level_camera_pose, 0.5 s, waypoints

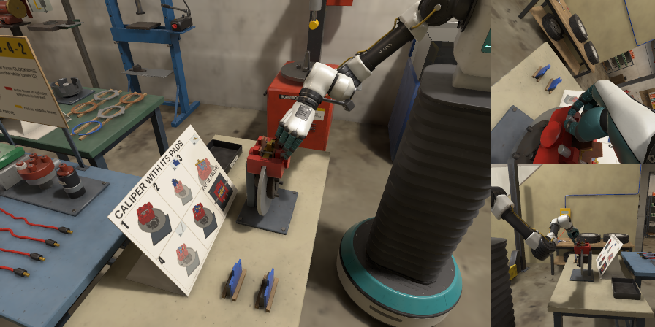R 101 470 662, -37 93 -2, -31 -14 -94, 0, tips 15 36 124, 16 58 125, 6 44 71, -10 40 63, -21 39 57. Base. Camera 1490, -2 60 80, 100 4 0
R525617416463593498469486406000t500500500i500500500m500500500r500500500l500500500 B500500500

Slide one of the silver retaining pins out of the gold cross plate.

R533618413463593498469486406001t500506498i501492498m500500495r500500496l500501496
